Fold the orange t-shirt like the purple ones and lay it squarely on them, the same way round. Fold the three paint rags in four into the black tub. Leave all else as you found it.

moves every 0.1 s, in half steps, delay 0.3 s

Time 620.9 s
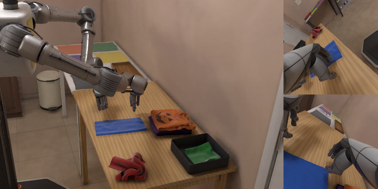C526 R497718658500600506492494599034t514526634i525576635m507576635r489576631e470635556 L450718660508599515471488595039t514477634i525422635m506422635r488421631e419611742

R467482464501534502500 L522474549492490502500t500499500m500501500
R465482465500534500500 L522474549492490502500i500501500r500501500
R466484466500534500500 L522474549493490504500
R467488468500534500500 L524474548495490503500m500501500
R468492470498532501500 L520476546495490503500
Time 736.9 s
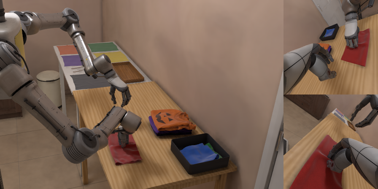C526 R487734587499600503476497597006t518545630i524565633m507570634r489570631e454666487 L478702638500600500410500544034t514474634i525424635m506424635r489423631e401608703

R500500496503500501500t499505499i500494499m499496500
Rt499506498r500497500
Rt499506498i499494498m500497499r500497500
Rt500507498i499493498m500497499r500497500
Rt500507498
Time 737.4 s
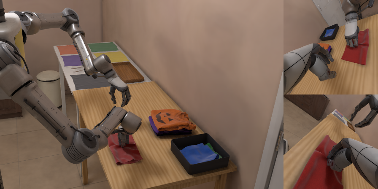C526 R487734586499600505476495597000t518547630i524563634m506564634r489565631e454666487 L478702638500600500410500544034t514474634i525424635m506424635r489423631e401608703

R498500496503500501500t500508498i499492498m500497500
Rt500508497r500499500
R498500496503500501500t500509496i499491497m500497499r500498500
Rt500509496m500496499r500498500
Rt500509496
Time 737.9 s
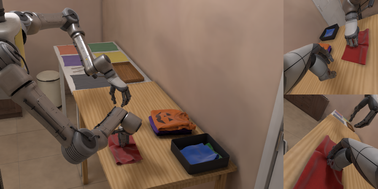C526 R487734586498600506476494597000t518548631i524563634m506562634r489561631e453666486 L478702638500600500410500544034t514474634i525424635m506424635r489423631e401608703

Rt500509497i499491497m500497499
Rt500510497i499490497r500499500
Rt500510496m500497499
Rt500510496i498490497r500499500
Rt500510496m500496499r500499500
Rt500510496
R499502498t500511495i498490496r500499500
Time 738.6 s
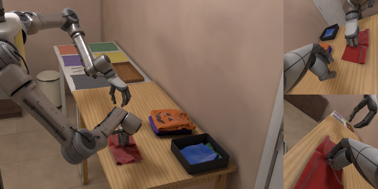C526 R487734586498600507476493597000t518548632i525562635m507561634r489558631e453666486 L478702638500600500410500544034t514474634i525424635m506424635r489423631e401608703

Rt500511495m500496498
Rt500511495
R498498496t500511495
R498496496502500499500t500511496
R499492498t500511496
R499486498t500511496
R499484498t500511495
R497482499t500511495i498489496
R498482501t500511495
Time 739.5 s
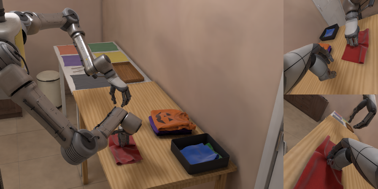C526 R487733586498600507476492597000t518548632i525562635m507560634r489557631e453666485 L478702638500600500410500544034t514474634i525424635m506424635r489423631e401608703

R499480498497500499500t500511495
R499478498496500500500t500511495i499489496
R497478499496500500500t500511495
R497478499496500500500t500511496
R499480498495500498500t500511496
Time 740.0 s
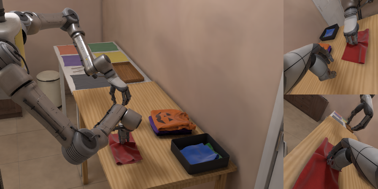C526 R487728586499600506476494597000t518548631i524562635m507560634r489557631e454665484 L478702638500600500410500544034t514474634i525424635m506424635r489423631e401608703

R499482498t500511496
R499488498497500499500t500511495
R497492499t500511495r500499500
R497496499t500511495
Rt500511495
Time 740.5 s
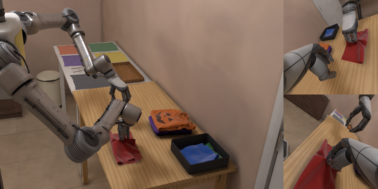C526 R487724586500600502476498597000t518548632i525562635m507560634r489557631e456663484 L478702638500600500410500544034t514474634i525424635m506424635r489423631e401608703

Rt500511495
Rt500511495
R499504498t500512496m499496499
R499508498503500501500t500512496
R496512497t500512495
R498516496504500500500t501512495i498488496
R498518496504500500500t501512495m500495498
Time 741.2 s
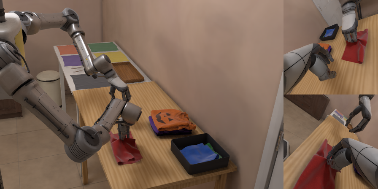C526 R487724586500600502476498597000t518548632i525561635m507560634r489556631e457663484 L478702638500600500410500544034t514474634i525424635m506424635r489423631e401608703

R499518498504500500500t501512495r500499500
R499518498504500500500t501513495
R499516498t501513495
R499512498503500501500t501513495
R498512496t501513495
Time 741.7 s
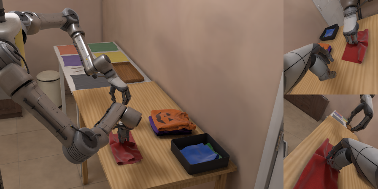C526 R487728586499600505476495597000t518548632i526561635m506559635r489556631e455665484 L478702638500600500410500544034t514474634i525424635m506424635r489423631e401608703

R498510496t501513495i497488496m500495498r500499500
R497506499t501513495
R497504499t501513494
Rt501514494
R499502498t500509496i498491496m500497498r500502500
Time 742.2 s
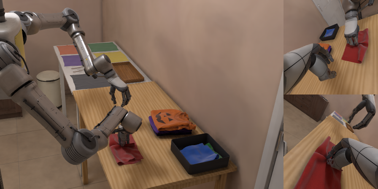C526 R487732586498600507476493597000t518549632i526561636m506559635r489555631e453666485 L478702638500600500410500544034t514474634i525424635m506424635r489423631e401608703

R499502498497500499500t499499500i499496499m500500499r500505500
Rt498490501i499503499m500505500r500509500
R499500498497500499500t498492502i499500500m500502501r500505500
R499500498497500499500t498490502i500505500m500505501r500506500
R497498499497500499500t499495501i500503500m500502500r500503500
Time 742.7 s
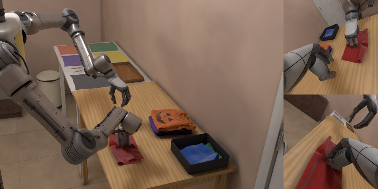C526 R487733586498600506476493597000t518548633i525561636m506559635r489557631e453666486 L478702638500600500410500544034t514474634i525424635m506424635r489423631e401608703

Rt499491500i500505500m500505500r500505500
R498500496497500499500t499495500i500501500m500501500r500501500
Rt499493500i500503500m500503500r500503500
R499500498
Rt499491500i500505500m500505500r500505500
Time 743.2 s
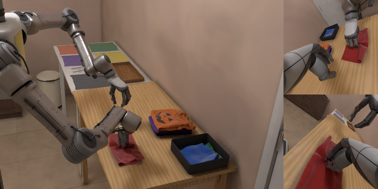C526 R487733587499600504476496597012t516536634i524565635m506565635r489566631e454666486 L478702638500600500410500544034t514474634i525424635m506424635r489423631e401608703

Rt499494500i500503500m500503500r500503500
Rt499491500i500505500m500505500r500505500
Ri500503500m500503500r500503500
R499498498499500498500t499491500i500505500m500505500r500505500
Rt499494501
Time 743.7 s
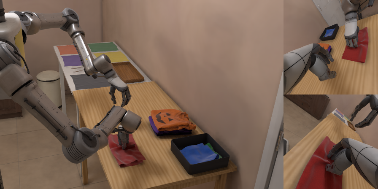C526 R487734586499600503476497597025t515529634i524570635m507570635r489571631e454666487 L478702638500600500410500544034t514474634i525424635m506424635r489423631e401608703

R499498498500500500500t499492500i500506500m500506500r500506500
Rt499495500i500504500m500504500r500503500
Rt499493500i500506500m500506500r500505500
R497500499500500500500t499496500i500503500m500503500
Rt499494500i500505500m500505500r500506500
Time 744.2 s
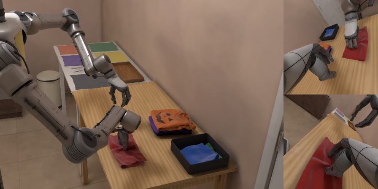C526 R487734586500600502476498597042t513519634i525577635m507577635r489578631e454666487 L478702638500600500410500544034t514474634i525424635m506424635r489423631e401608703

Rt499497500r500504500
R498498496500500500500t499494500i500506500m500506500r500506500
Rt499492499i500507500m500508500r500507500
Rt498489499i500509500m500510500r500509500
Ri500508500m500508500r500508500
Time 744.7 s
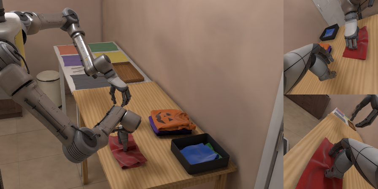C526 R487734587500600502476498597056t512512634i525584635m507584635r489585631e454666487 L478702638500600500410500544034t514474634i525424635m506424635r489423631e401608703

Rt500499501
Rt500503501
hold
Rt500502500
Rt500502500
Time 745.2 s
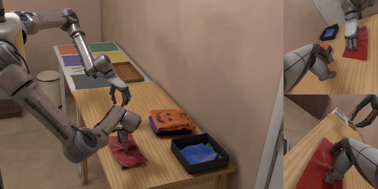C526 R487734586500600502476498597078t511501633i525596635m507596635r489597632e454666487 L478702638500600500410500544034t514474634i525424635m506424635r489423631e401608703

R499500498
hold
R497502499
hold
R499502498498500501500t500502500
Rt500501500i500502500m500502500r500502500
R499502498500500500500m500503500
hold
Rt500498500i500502500m499505500r500502500
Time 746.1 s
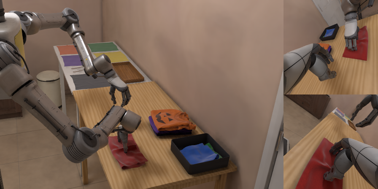C526 R487734586500600501476499597076t511504634i525596635m507596635r489597631e454666488 L478702638500600500410500544034t514474634i525424635m506424635r489423631e401608703

Rt500497500i500502500m499505501r500502500
hold
Rt499497500
hold
Rt500497500i500501500m500504500r500501500
Rt499496500i500502500m500505500r500502500
hold
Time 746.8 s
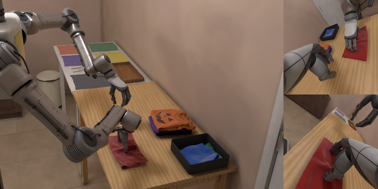C526 R487734586500600501476499597082t511502634i525600635m506600635r488601632e454666488 L478702638500600500410500544034t514474634i525424635m506424635r489423631e401608703

Rt499495500i500503500m500506500r500503500
Ri500503500m500506500
Rt499495499i500504500m501507500r500504500
Rt499495499i500503500m501506500r500504500
Rt499494499i500503500m501506500
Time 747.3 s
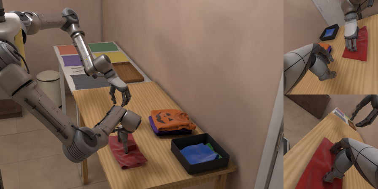C526 R487734586500600501476499597090t510497634i525603635m506605635r488604632e454666488 L478702638500600500410500544034t514474634i525424635m506424635r489423631e401608703

Ri500502500r500502500
Rt499496499i500502500m500505500r500503500
Rt500498499
Rt500499500i500501500
Rm499502500
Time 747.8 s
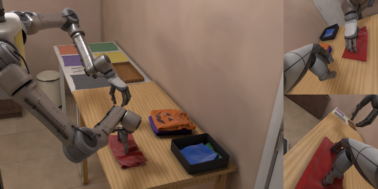C526 R487734586500600501476499597104t509490633i525609635m507612635r488610632e454666487 L478702638500600500410500544034t514474634i525424635m506424635r489423631e401608703

Rt500500501
Rm499501500
Rt500501500
hold
Rt500502501i500499500m500499500r500499500
R497494499t500502501m500497500 L499498494
R497486499t501504501i500498500m500498500 L502498487500502500500
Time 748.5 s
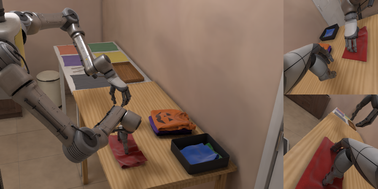C526 R487734586500600501476499597104t509491633i525610635m506612635r488610632e454666487 L478702638500600500410500544034t514474634i525424635m506424635r489423631e401608703

R499478498t500502500i500499500r500498500 L503496480
R498474496t500507501i500496501m500498500r500494500 L503496476500502500500
R498476496t500500499i500499500r501500500 L504496473500504500500
R499480498t500502500i500498500m500495501r500499500 L504496470
R502484495t500501500m500498500r500498500 L505496468500504500500
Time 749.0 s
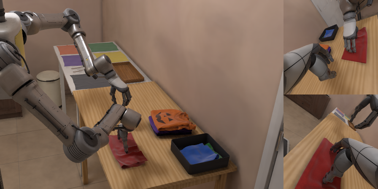C526 R487731587500600501476499597098t509495634i525607635m506610635r488608632e455665487 L479702635500600500410500545034t514474634i525424635m506424635r489423631e402608702

R502490487500498500500t500509501i500495501m500497500r500494500 L507494467502504499500
R506492478t500502500i500498500r500499500 L508494464502504499500
R511492469499498498500t500502499i500497499m500495500r500498500 L507496462500504500500
R515492460497496499500t500501499m500495500r500496500 L507496462500504500500
R517492456498496501500t501503500i500496500m500494500r500494500 L507494462500506500500e532498480
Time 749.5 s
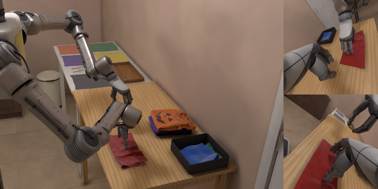C526 R487727585500600501475499597086t510502635i525602636m506605635r489603632e456663485 L481701627500600500412500548034t514474634i525424635m506424635r489423631e407610700

R520492453500496500500t501505500i500494500m500495500r500493500 L507494462500506500500e532494480
R520492448500496500500t501506500i500492500m500494500 L508496464500504500500
R520494446497496499500t501508500i500491500m500492500r500494500 L506496465500504500500
R520494446497494499500t502509500m500494500r500495500 L507496467500504500500
R521494450498494501500t502510500i500495500m500495500r500492500 L506496469500504500500
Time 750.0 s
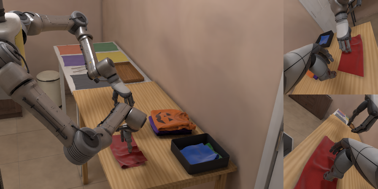C526 R493725574501600500472500596075t511505634i525596635m506597635r489596632e457660478 L483701617500600500414500552034t514474634i525424635m506424635r489423631e414610695

R520494453498496501500t501504500i500495500m500494500 L504496473
R517496456497496499500t500503500i500495500r500495500 L503496476500502500500
R513496461t500503500i500495500m500495500r500495500 L502496478500504500500
R511496469498498501500i500495500m500495500r500495500 L501496486
R508498477498498501500t501503500i500495500m500495500r500495500 L500498488
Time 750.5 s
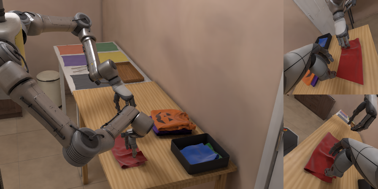C526 R499724560501600498468502595053t513517634i525586635m506587635r489586632e458655470 L485700609500600500416500554034t514474634i525424635m506424635r489423631e420611691

R503498489t501504500i500497500m500496500 L499498494
Ri500498500m500499500
Rt501510498i500495499m500497499
Rt500501500i501500500m500499500
Ri500502500
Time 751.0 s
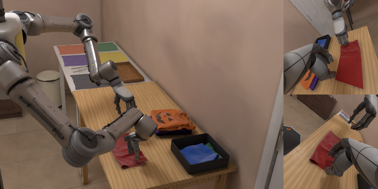C526 R501724554501600497466503594041t514522634i525579635m506579635r489579632e459653467 L486700606499600500417499556034t514474634i525424635m506424635r489423631e423612688

Rt499496501
hold
R498498501 L498498501
hold
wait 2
R500500500500498500500 L497510499499500498500
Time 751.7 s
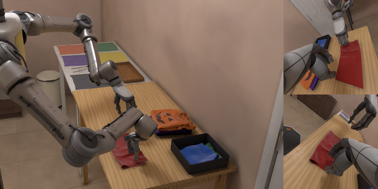C526 R501724554501600497466503594039t514523634i525579635m506578635r489579632e459653467 L486700606500600500417500556034t514474634i525424635m506424635r489423631e423611689

R500500500499496498500 L496520497
R500500500499494498500 L495528498
R500502500499494498500 L495534498
R500504500499494498500 L496538497499500498500
R500504500498494501500i500499500 L496542497
R502506499498494501500 L494544497499500498500e496538489
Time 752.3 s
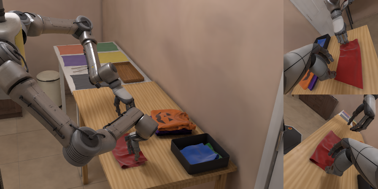C526 R501724554501600497463503593039t514523634i525579635m506578635r489579632e459653468 L486704606500600500417500556034t514474634i525424635m506424635r489423631e422615688

R502506499497492499500 L495546498e494538489
R501506497497492499500 L495546498499500498500e493542488
R500508500499494498500t500501500r500499500 L494546497e492542489
R500508500499496498500e508496511 L496542497e491540487
R500508500499496498500 L496538497499500498500e491538487
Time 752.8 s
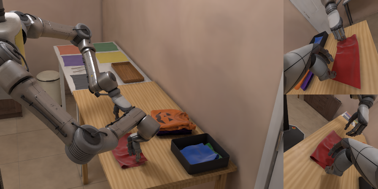C526 R502726554502600495458505590039t514523634i525578635m506578635r489579632e461653470 L485716606501600499417501556034t514474634i525424635m506424635r489423631e420626686

R500506500 L497534499e493530488
R497508499500498500500 L497530499e496526489
R497510499 L497526499e497522490
R497512499 L497522499e497518490
R497512499 L497516499e496514493
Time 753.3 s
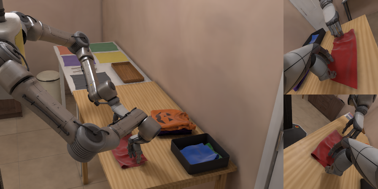C526 R503729554503600495454506588038t514524634i525578635m506578635r489578632e462652472 L485727605502600499417502556034t514474634i525424635m506424635r489423631e417636683

R499510498 L497512499e498512492
R499508498 L497508499e502510492
R498506501 L500506500e502506495
L498504501e503504496
R498500501 L498504501e501504497
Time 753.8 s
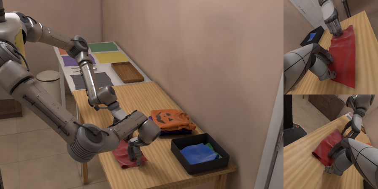C526 R503732554503600495453506588038t514524634i525578635m506578635r489578632e461653474 L484733605502600498417502556034t514474634i525424635m506424635r489423631e416640681

R499500498 Le500506496
R498500496500502500500
R497498495500504500500
R494498494500506500500m501499500 L498504501
R495500491500508500500
